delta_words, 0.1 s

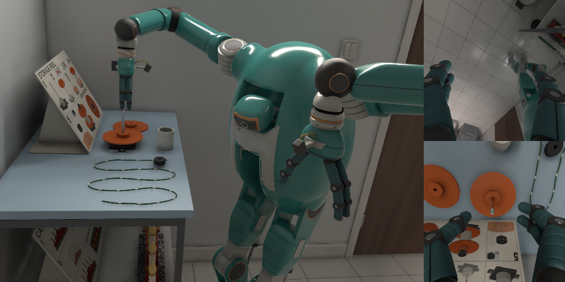R -261 387 1269, 0 100 0, 20 0 -98, 74, tips 0 -46 145, 12 45 147, -12 45 147. L 232 368 676, 0 100 0, -61 0 79, 126, tips 0 75 145, 12 -74 147, -12 -74 147. Base. Camera 554, 3 37 93, 100 -9 0

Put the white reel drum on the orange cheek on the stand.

R right 18 up 8 near 2 ccw 2 open 1t500500500i500500500m500501500 L right 0 B500500500
